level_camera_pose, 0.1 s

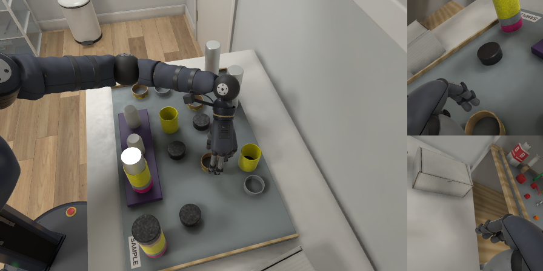R -158 519 -69, 0 100 0, 98 0 -22, 96, tips 15 -12 123, 21 106 124, 4 106 125, -13 107 122, -28 104 102. L 38 721 411, -17 98 -2, -13 0 99, 68, tips 15 -5 125, 24 -88 125, 6 -88 125, -10 -40 66, -21 -39 60. Base. Camera 772, 2 83 56, 100 -2 0
R461630233500600500598500478096t500500500i500500500m500500500r500500500l500500500 L510680353483598498487500599068t500500500i500500500m500500500r500500500l500500500 B500500500

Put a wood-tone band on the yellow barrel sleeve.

L510684353483599498487500599052t500489500i500506500m500505500l500499499
